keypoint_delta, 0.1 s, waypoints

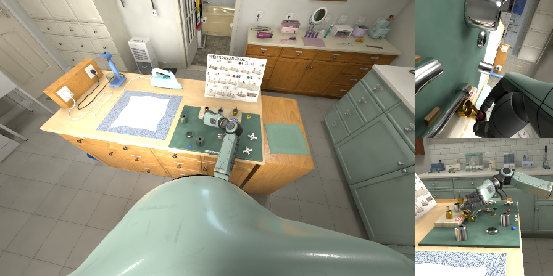R 25 676 639, 5 41 91, -100 0 6, 10, tips 20 35 149, 21 75 150, 8 53 77, -13 50 68. Camera 762, 0 83 56, 100 0 0

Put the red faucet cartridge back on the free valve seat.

R499493500492499500511499500t501512496i502487497m500501499r500500499
